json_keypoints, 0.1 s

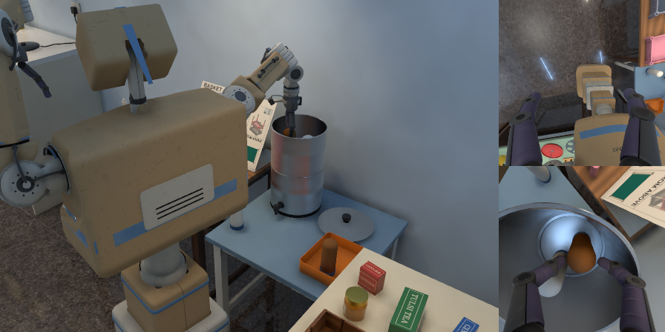R 252 -736 326, 0 0 -100, 81 -58 0, 50, tips 0 -34 146, 0 33 147. L 379 155 659, 0 0 -100, 0 -100 0, 126, tips 0 75 146, 0 -74 147. Base. Camera -886 450 1145, 65 -56 -51, -65 -76 0
{"right": {"points": [251.7, -735.3, 445.9, 223.5, -715.5, 325.8, 280.3, -756.1, 326.0], "thumb": [0.0, -33.6, 145.7], "index": [0.0, 32.7, 146.7]}, "left": {"points": [379.1, 155.3, 779.5, 378.8, 82.4, 659.4, 379.1, 228.5, 659.6], "thumb": [0.0, 74.5, 146.0], "index": [0.0, -74.1, 146.5]}, "base": [0.0, 0.0, 0.000]}

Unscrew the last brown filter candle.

{"right": {"points": [252.0, -734.6, 445.8, 231.6, -706.1, 325.7, 272.1, -763.9, 325.9], "thumb": [0.0, -34.7, 145.7], "index": [0.0, 33.1, 146.7]}, "left": {"points": [378.5, 155.6, 779.7, 378.3, 82.7, 659.6, 378.6, 228.8, 659.8]}, "base": [0.0, -0.1, 0.000]}
